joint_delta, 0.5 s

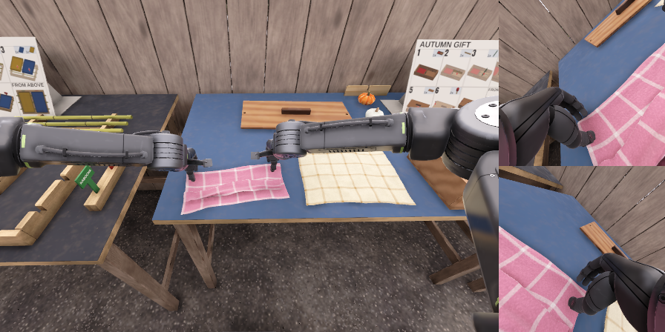R joints 100 29 -115 100 53 -58 83, 580 -68 32, 3 0 -100, 100 9 3, 28, tips 13 18 104, 18 59 105, 3 60 105, -11 59 102, -24 61 92. L joints 106 43 -122 114 50 -61 93, 541 166 32, 3 0 -100, -99 -11 -3, 27, tips 13 -19 105, 18 -58 105, 3 -59 105, -11 -58 103, -23 -63 92. Torso joints 611. Base. Head 0 46. Camera 135 1 482, 69 0 -72, 0 -100 0

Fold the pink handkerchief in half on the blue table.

R481493495475489524487495t500505500i500497500m500499500r500499500l500498500 L487483484476482518519483t501492499i500505499m500504499r500502500l500503500
